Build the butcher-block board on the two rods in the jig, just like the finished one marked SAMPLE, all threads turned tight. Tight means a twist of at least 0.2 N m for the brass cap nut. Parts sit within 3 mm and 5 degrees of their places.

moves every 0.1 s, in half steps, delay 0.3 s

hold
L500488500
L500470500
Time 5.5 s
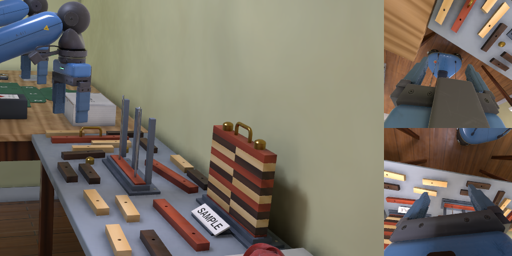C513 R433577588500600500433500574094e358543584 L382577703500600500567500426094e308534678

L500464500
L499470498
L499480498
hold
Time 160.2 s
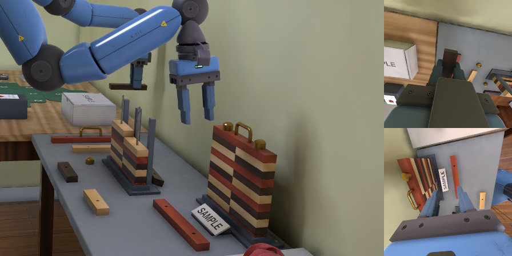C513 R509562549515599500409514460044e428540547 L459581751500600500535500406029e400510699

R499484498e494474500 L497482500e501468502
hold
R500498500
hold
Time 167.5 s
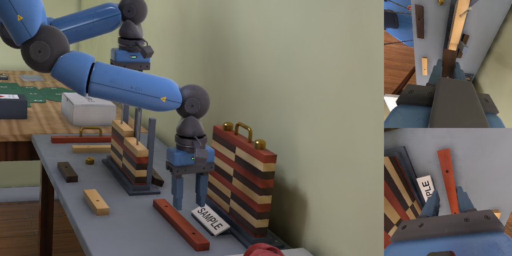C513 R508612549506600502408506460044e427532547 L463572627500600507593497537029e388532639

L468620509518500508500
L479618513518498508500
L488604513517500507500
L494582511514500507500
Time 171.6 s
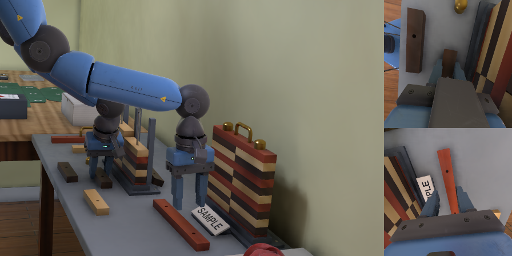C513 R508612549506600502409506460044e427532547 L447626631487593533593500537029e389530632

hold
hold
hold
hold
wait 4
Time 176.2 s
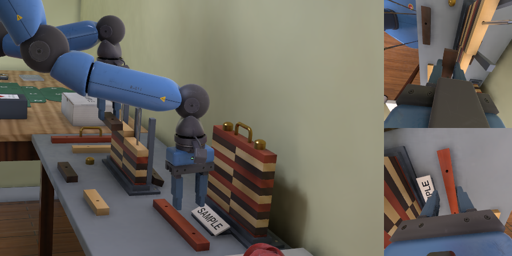C513 R508612549506600502408506460044e427532547 L455579626502600504593496537029e377538640

L520480501
L507492502
hold
hold
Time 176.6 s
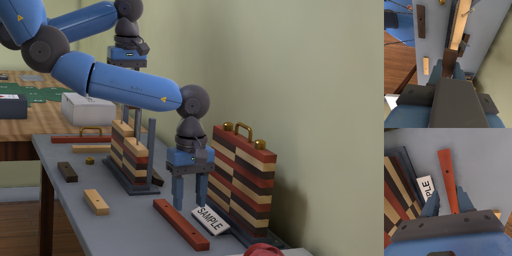C513 R508612549506600502408506460044e427532547 L463569627502600505593496537029e386533638

hold
hold
L506500500500498500500
L514500501
L520500504
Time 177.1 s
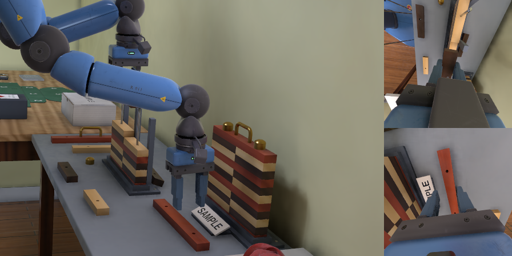C513 R508612549506600502409506460044e427532547 L463569627502600505593496537029e387533638

L521502506
L518502505499500498500
L513502502
L506504500
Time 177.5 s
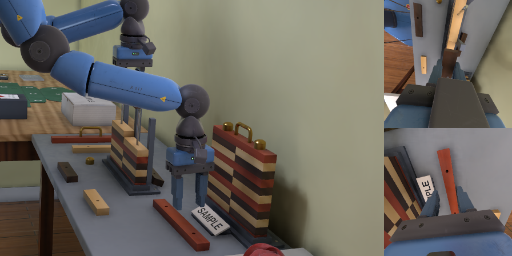C513 R508612549506600502409506460044e427532547 L467569628502600505593496537029e390531638

L500504500
L498506501
L500510500
L499512498
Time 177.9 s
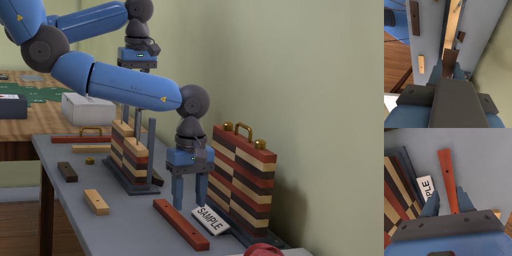C513 R508612549506600502409506460044e427532547 L469570628503600505593496537029e391530639

L497514497
L497520497
L499526496
L499528496497500503500
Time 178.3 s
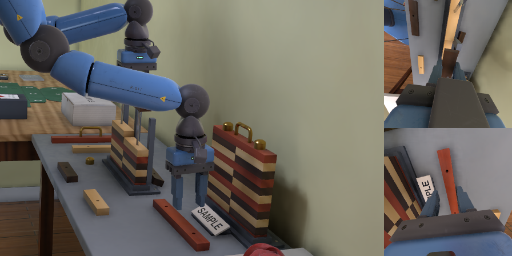C513 R508612549506600502409506460044e427532547 L469571628503600504592495538029e390531639

L499528496494500502500
L500522497
hold
L497506497
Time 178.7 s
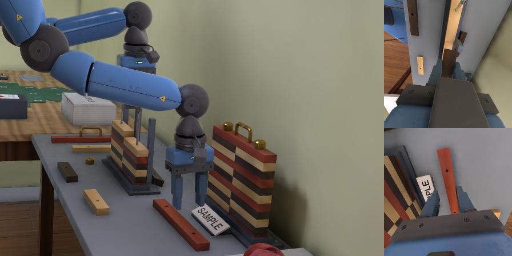C513 R508612549506600502409506460044e427532547 L469575628503600502592496538030e390531639

hold
hold
L500498497
L500492497
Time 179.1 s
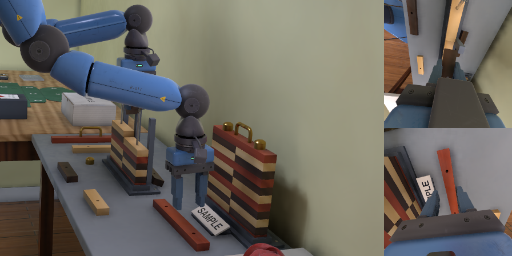C513 R508612549506600502408506460044e427532547 L469577628503600501592497538029e389531640

L500488497
L499490498
hold
hold
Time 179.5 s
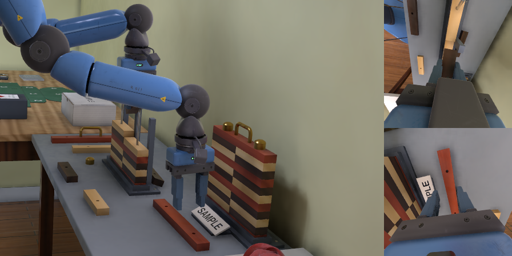C513 R508612549506600502408506460044e427532547 L469576628502600502592497538029e390531639

hold
L500498500
hold
hold
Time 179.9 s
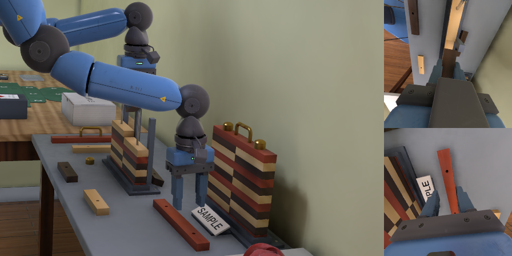C513 R508612549506600502409506460044e427532547 L469575628502600502592497538029e390531639

hold
L498486501
L493474501503500500500
L472478501508500503500
L448496501514500507500
L432528504518500508500
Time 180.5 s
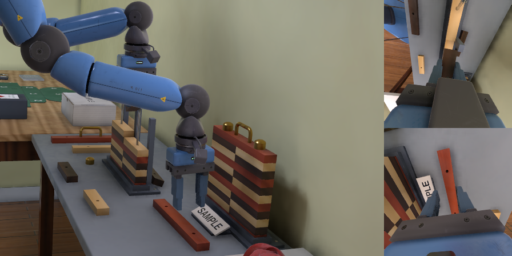C513 R508612549506600502408506460044e427532547 L469573628502600502592497538029e390531639

L427560508519500510500
L435590517521500511500
L447610525523502511500
L461618532525502510500
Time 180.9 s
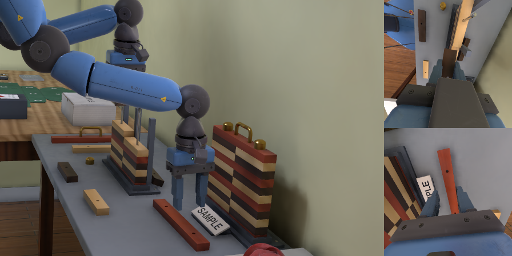C513 R508612549506600502408506460044e427532547 L457576628497599513593497538029e381536638

L471618534525500510500
L481602530522500510500
L488582526518500508500
L493556519512498505500
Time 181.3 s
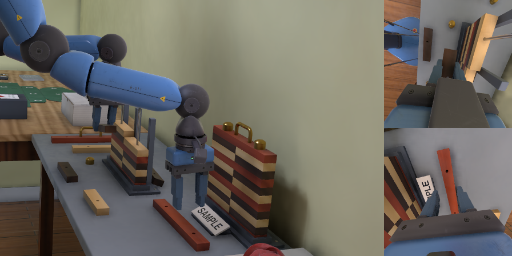C513 R508612549506600502409506460044e427532547 L447597633490595529593499537029e376538638

L496532511507500502500
L498514504503500500500
hold
hold
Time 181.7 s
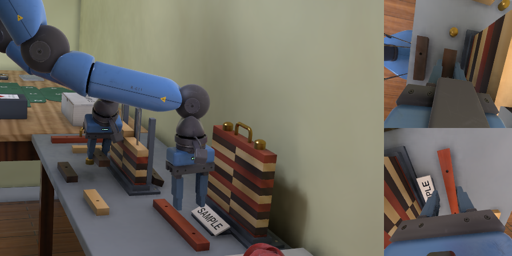C513 R508612549506600502408506460044e427532547 L444616639483589542593500537029e382535635

hold
hold
L500506500
L500514500
L500522500
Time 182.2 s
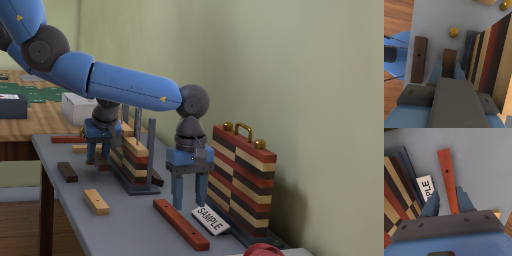C513 R508612549506600502409506460044e427532547 L443618640483589543593500537029e383535635

L500526500
L498520501
L500512500
hold
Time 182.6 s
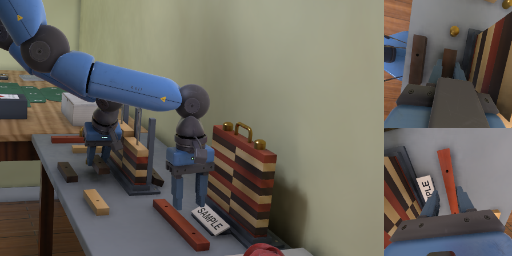C513 R508612549506600502409506460044e427532547 L443621640483589543593500538029e385533635

hold
hold
hold
hold
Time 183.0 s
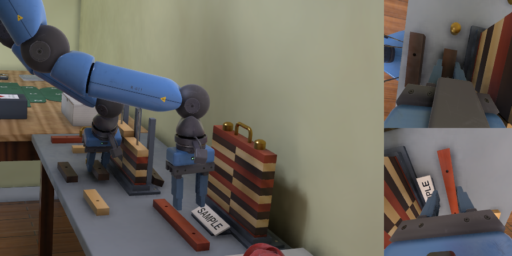C513 R508612549506600502409506460044e427532547 L443624640483589543593500537029e387532634

L500502500
L500504500
L500506500
L499508498502502499500
L499506498
L500504500500500500500
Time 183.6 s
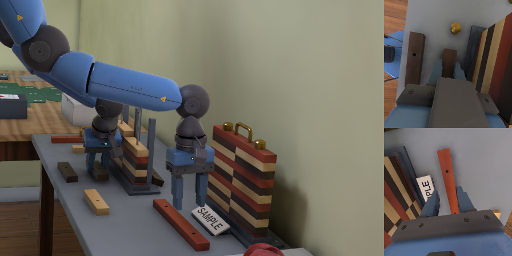C513 R508612549506600502409506460044e427532547 L443625640483589543593500537029e388532634

hold
hold
hold
hold
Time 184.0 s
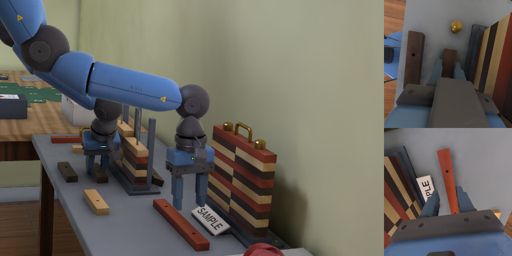C513 R508612549506600502409506460044e427532547 L443626640483588543593500537029e388531633

hold
hold
L500500500500500500513
hold
L500500500
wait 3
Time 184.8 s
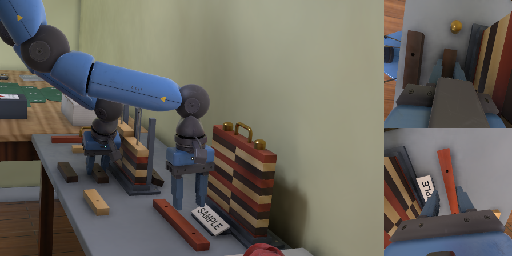C513 R508612549506600502409506460044e427532547 L443626640483589543593500537034e389531633

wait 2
L500500500496500498500
L500502500489500496500
L498502501482500495500
L498502501475500490500
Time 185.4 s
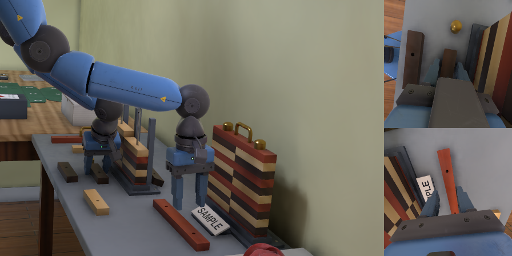C513 R508612549506600502408506460044e427532547 L443626640484589542593500537042e388531634

L498502501471500488500
L500502500468500488500
L502502499468502488500
L502500499471502488500
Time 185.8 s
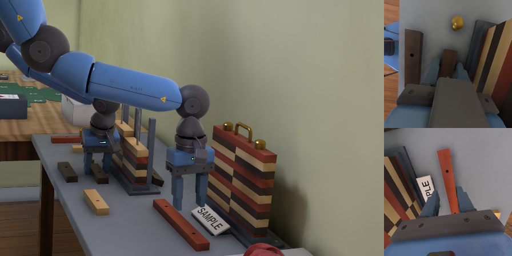C513 R508612549506600502409506460044e427532547 L443627640489595528593500537042e381536638

L502498499476500491500
L500498500483500493500
L500498500492500497500
L500496500
